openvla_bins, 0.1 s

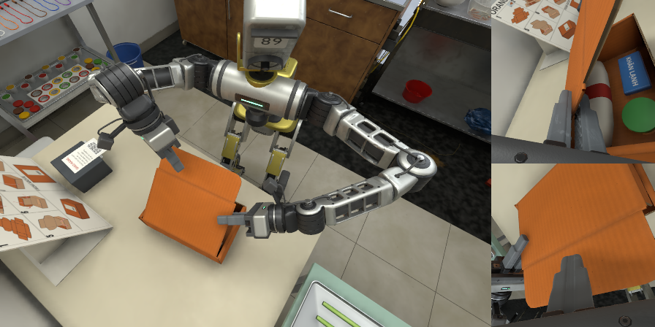R -159 5 553, 28 67 69, -62 -42 66, 0. L -55 138 590, -95 9 30, 29 -12 95, 6. Base. Camera 728, 3 -51 -86

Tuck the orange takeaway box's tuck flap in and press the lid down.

136 129 126 123 115 123 0 128 128 128 128 128 128 1 128 128 128
